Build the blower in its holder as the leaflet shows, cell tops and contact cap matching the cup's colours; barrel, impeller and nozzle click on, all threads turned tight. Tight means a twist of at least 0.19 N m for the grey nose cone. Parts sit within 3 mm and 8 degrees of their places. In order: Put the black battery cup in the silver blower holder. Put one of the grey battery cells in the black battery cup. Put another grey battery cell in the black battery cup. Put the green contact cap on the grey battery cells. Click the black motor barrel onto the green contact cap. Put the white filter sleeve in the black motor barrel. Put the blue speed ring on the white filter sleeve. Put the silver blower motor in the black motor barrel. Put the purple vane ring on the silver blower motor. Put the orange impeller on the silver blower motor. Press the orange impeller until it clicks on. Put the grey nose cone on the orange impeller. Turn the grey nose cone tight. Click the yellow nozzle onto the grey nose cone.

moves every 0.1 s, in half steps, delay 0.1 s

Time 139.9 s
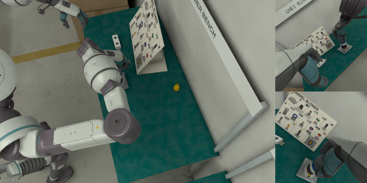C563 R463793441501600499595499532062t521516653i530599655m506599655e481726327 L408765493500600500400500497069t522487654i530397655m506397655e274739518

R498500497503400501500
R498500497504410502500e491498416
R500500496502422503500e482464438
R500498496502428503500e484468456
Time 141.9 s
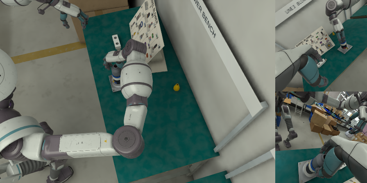C563 R462793439499600501409498541062t521517653i530599655m506599655e486745320 L408765493500600500400500497069t522487654i530397655m506397655e274739518

R501500497t500502500i499498500m500498500
R501500494t500505500i499495500m500495500
Ri500495500m500495500
Rt500504500i500494500m500495500
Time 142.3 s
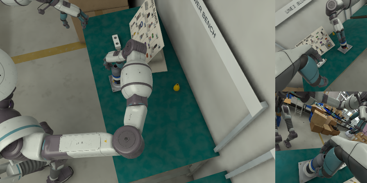C563 R462793438499600501409498541058t521519653i530597655m506597654e486745320 L408765493500600500400500497069t522487654i530397655m506397655e274739518

Rt500504500i500494500m500495500
Ri500494500m500495500
Rt500499500i500498500m500499500
Rt501509499i500494499m500498499
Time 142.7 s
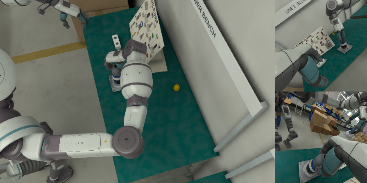C563 R462793438499600501409498541049t521521653i530590655m506591655e486745320 L408765493500600500400500497069t522487654i530397655m506397655e274739518

Rt501518497i500489497m500496498
Rt502525495i500485496m500493498
hold
Rt502524495i499484496m501491498
hold
R500498500500504500500
R500498500500526500500i500484497e499500477
R498498501500554500500
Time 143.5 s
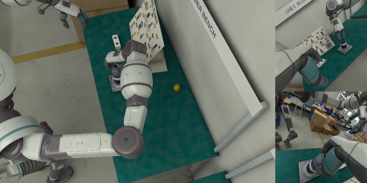C563 R462793438499600501409499542046t522523653i530589654m506591654e486745319 L408765493500600500400500497069t522487654i530397655m506397655e274739518

R498498501500574500500
R498498501502584499500
R497498502502582499500e485460436
R498498504503576501500
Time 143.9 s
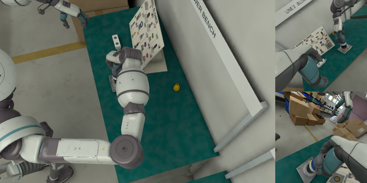C563 R462794439500600500440500580046t521523653i531589655m506591654e484740308 L408765493500600500400500497069t522487654i530397655m506397655e274739518

R499498503503570501500
R499496503502568499500e484450475
R498496504502566499500
R498496504502566499500
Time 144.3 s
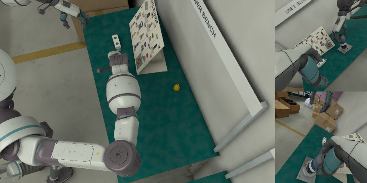C563 R462794439499600500489500599046t521523653i531589655m506591654e481731301 L408765493500600500400500497069t522487654i530397655m506397655e274739518

R499496503501566497500e494476513
R500496504501570497500e510516522
R502498503501574497500e519544537
R503498505501582497500e519538559
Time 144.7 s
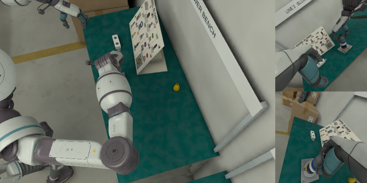C563 R462794440500600500538500593046t521523653i531589655m506591654e480727303 L408765493500600500400500497069t522487654i530397655m506397655e274739518

R503498505501592497500
R502496506499598498500e497468602
R500496504499602498500
R502496503498592497500e488472607
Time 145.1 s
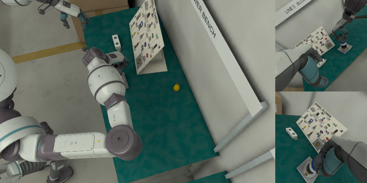C563 R463794440499600501586500551046t521523653i531589655m506591654e482728318 L408765493500600500400500497069t522487654i530397655m506397655e274739518

R504496502497574495500t504524495m500492498
R503496501496548498500
R500496500
R500496500499506498500
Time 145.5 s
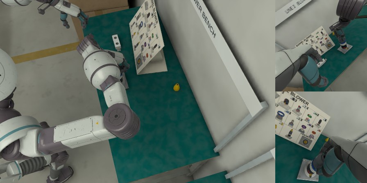C563 R463794441500600500600500499046t521523653i531589655m506591654e480724335 L408765493500600500400500497069t522487654i530397655m506397655e274739518

hold
hold
Rt504523495i499485496
Rt502511498i499493498m500496499
Rt499500500i501500500m500501500
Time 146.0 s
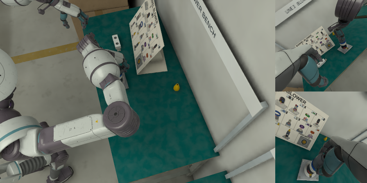C563 R463794441501600500600499496046t521523653i531589655m506591654e480724336 L408765493500600500400500497069t522487654i530397655m506397655e274739518

Rt499500500i500501500
Rt500499500m500501500
Ri500501500m500501500
Rt500499500i500501500m500502500
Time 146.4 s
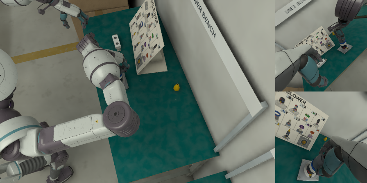C563 R464794441501600500600499496050t521521653i531591655m506592654e480724336 L408765493500600500400500497069t522487654i530397655m506397655e274739518

Rt500496500i500506500m500506500
R500500500500496500500t500494500i499508500m500506500
R497500499500474500500
R497500499500448500500t500499500e511514443
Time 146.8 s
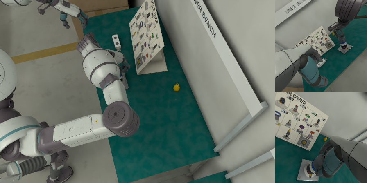C563 R463794441501600500600499497059t521518653i531596655m506597655e480724336 L408765493500600500400500497069t522487654i530397655m506397655e274739518

R498500497500424500500t500501500
R498502497501408502500e514534396
R498500497501402502500t500501500
R497502495503404501500
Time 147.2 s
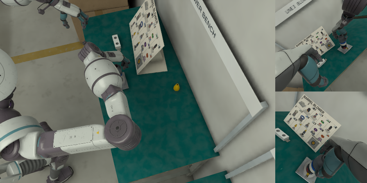C563 R463794441501600499588499547062t521516653i530599655m506599655e482727321 L408765493500600500400500497069t522487654i530397655m506397655e274739518

R497500495504412502500e494510413
R498500497502420503500e491498434
R499498498502424503500
R501500497502428503500
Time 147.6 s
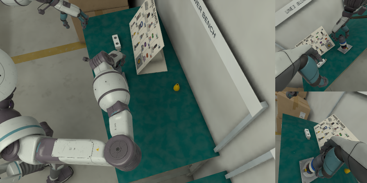C563 R462794440502600499541500591062t521517653i530599655m506599655e481730305 L408765493500600500400500497069t522487654i530397655m506397655e274739518

R502500496502430503500e506536480
R502502496502432503500
R503502498502432503500e512546507
R503502498499432503500
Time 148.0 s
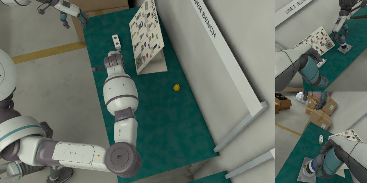C563 R462794439501600501490499599062t521517653i530599655m506599655e482735300 L408765493500600500400500497069t522487654i530397655m506397655e274739518

R501502497499434503500
R500502500499438503500
R500502500499452503500
R500502500498476501500
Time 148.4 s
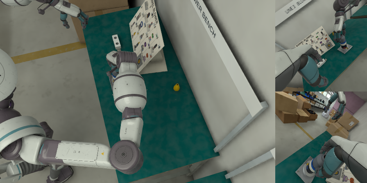C563 R462794439500600502445499583062t521517653i530599655m506599655e485743306 L408765493500600500400500497069t522487654i530397655m506397655e274739518

R500500500
hold
hold
R500500500
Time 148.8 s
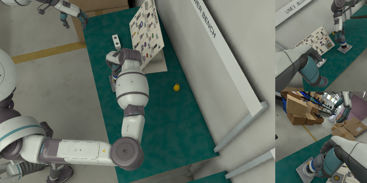C563 R462794439500600501436499577062t521517653i530599655m506599655e485744308 L408765493500600500400500497069t522487654i530397655m506397655e274739518

hold
Rt500503500i500497500m500497500
Rt500505500i500495500m500495500
Rt500505500i500495500m500495500
Rt500504500i500494500m500495500
Rt500504500i500494500m500495500
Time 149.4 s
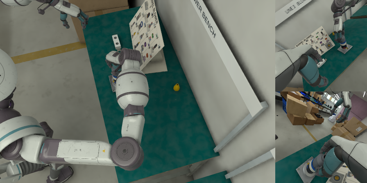C563 R462794439499600501436499577054t521521653i530595655m506595655e485744308 L408765493500600500400500497069t522487654i530397655m506397655e274739518

Rt500499500i500494500m500495500
Rt500499500i500499500m500499500
Rt501508499i500495499m500498499
Rt501519497i500490497m500496498
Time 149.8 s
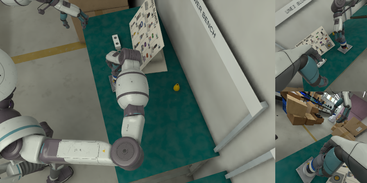C563 R462794439499600501436499577050t521520653i530590655m506591655e485744308 L408765493500600500400500497069t522487654i530397655m506397655e274739518

Rt502526495i500485496m500493498
Rt502524495
Rt502524495i499485497m501492498
R500498500500510500500
R499498503500532500500
R499498503500552500500
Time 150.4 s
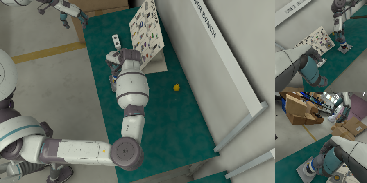C563 R462794439499600501438499579046t521524653i530589654m506591654e485744308 L408765493500600500400500497069t522487654i530397655m506397655e274739518

R498498501502562499500
R498498501502568499500
R499498503502568499500e485454481
R500498504502568499500
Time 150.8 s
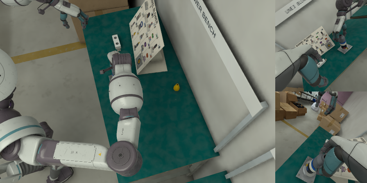C563 R462794439500600500477500597046t521523653i530589655m506591654e482735301 L408765493500600500400500497069t522487654i530397655m506397655e274739518

R500498504502568499500
R499498503502568499500e494474513
R500498504501570497500e509514525
R503498505501576497500e514524544
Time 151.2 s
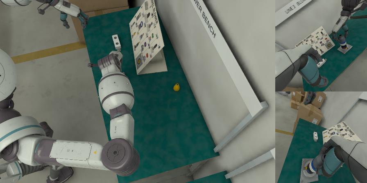C563 R462794440499600500527500596046t521523653i530589655m506591654e480727302 L408765493500600500400500497069t522487654i530397655m506397655e274739518

R503496505501584497500
R500496504501584497500e498468575
R499496506499570498500
R502496503498554497500
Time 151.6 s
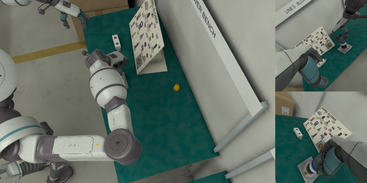C563 R463794440499600501576500565046t520524653i530589655m506591654e482727313 L408765493500600500400500497069t522487654i530397655m506397655e274739518

R503496501498544497500t506524496m500491498e494480554
R503496501499538498500
R503496501499534498500t509524496
R501496502499528498500
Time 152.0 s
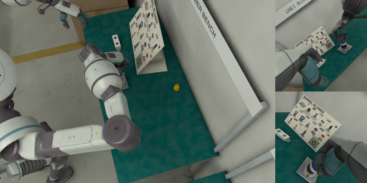C563 R463794441500600501593500536046t517523653i530588655m506591655e481723323 L408765493500600500400500497069t522487654i530397655m506397655e274739518

R501498502499516498500
Rt511524495
Rt513525495
hold
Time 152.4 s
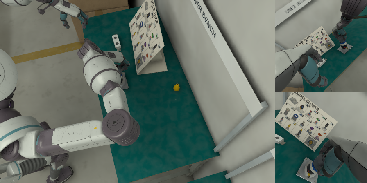C563 R463794441500600500597500526046t515523653i531588655m506591655e480722327 L408765493500600500400500497069t522487654i530397655m506397655e274739518

hold
Rt512521496i499488497m500492497
Rt505509499i499495499m500496499
Rt500499500i500501500m500501500
hold
Ri500501500m500501500
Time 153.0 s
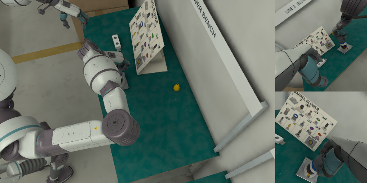C563 R463794441501600500597499525049t515521653i531589655m506592655e480722327 L408765493500600500400500497069t522487654i530397655m506397655e274739518

Rt501500500i500501500m500501500
Rt501499500i500502500m500502500
R500496500t502495500i499508500m500506500
R500478500t504492500i499511500m500508500e497494499
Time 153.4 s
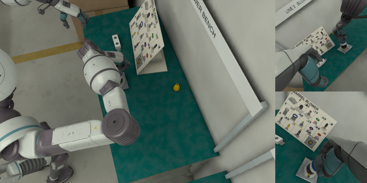C563 R463794441501600500597499524052t516520653i531591655m506594655e480722328 L408765493500600500400500497069t522487654i530397655m506397655e274739518

R500458500t506493500i499508500m500505500e495488496
R500444500t504498501e491478494
R502438499e490476492
R509440499t500503500
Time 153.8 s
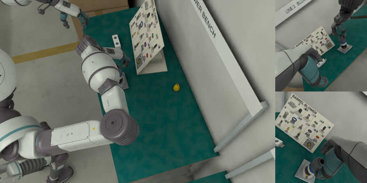C563 R463785441501600500597499524067t521513653i530600655m506600655e479719327 L408765493500600500400500497069t522487654i530397655m506397655e274739518

R521448496498496501500
R551462494500492500500
R582480490500490500500
R602498484500488500500e512534449
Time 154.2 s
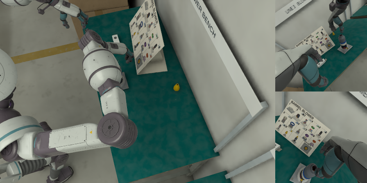C563 R471775440501600500596499528064t521516653i530600655m506600655e478715322 L407765493500600500400500497069t522487654i530397655m506397655e274739518

R609510485500484500500
R609520485500482500500
R607526486500480500500
R606532484502480499500e511546457
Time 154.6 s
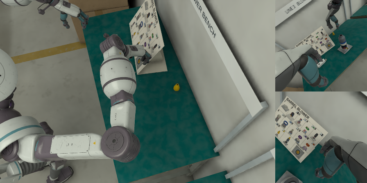C563 R493777437500600499592500539064t521516653i530600655m506600655e480722312 L408765493500600500400500497069t522487654i530397655m506397655e274739518

R606536484502480499500
R606540484502478499500
R603542486502478499500
R600546486502480499500
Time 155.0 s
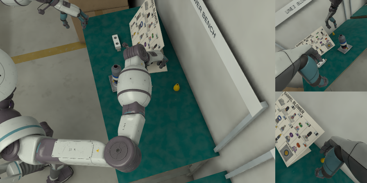C563 R516784434500600499584501554064t521516653i530600655m506600655e482730305 L408765493500600500400500497069t522487654i530397655m506397655e274739518

R598552487502480499500e509542492
R597556488502482499500e509546496
R593564485503484501500e510544505
R582570488502484499500e510544508
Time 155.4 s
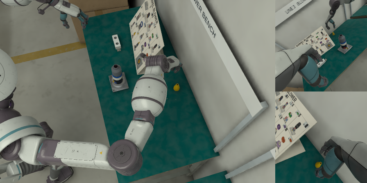C563 R537795431500600499576501565064t521516653i530600655m506600655e483738303 L408765493500600500400500497069t522487654i530397655m506397655e274739518

R570574491502486499500
R542568495502492499500
R519554497502496499500
R504530500
